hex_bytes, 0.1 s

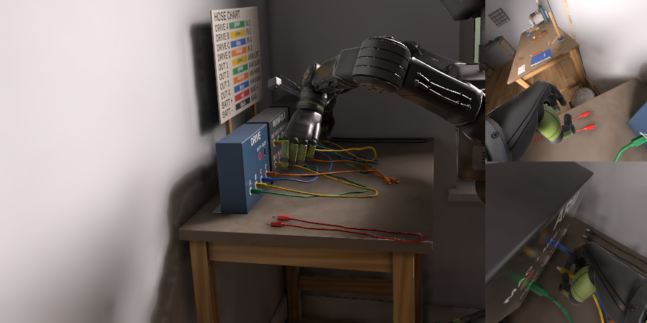R 201 463 1925, -28 96 -5, 24 12 96, 0, tips 18 35 106, 19 56 108, 7 45 63, -10 43 56, -22 42 51. L 77 366 1292, -23 97 8, 31 0 95, 9, tips 18 -30 106, 18 -65 108, 7 -43 74, -10 -40 66, -22 -39 59. Base. Camera 504, -2 26 97, 100 7 0

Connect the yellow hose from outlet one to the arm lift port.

858809811800800800FFF800800800800800800800800800800800800800800800800800800800800800E66800800800800800800800800800800800800800800800800800800
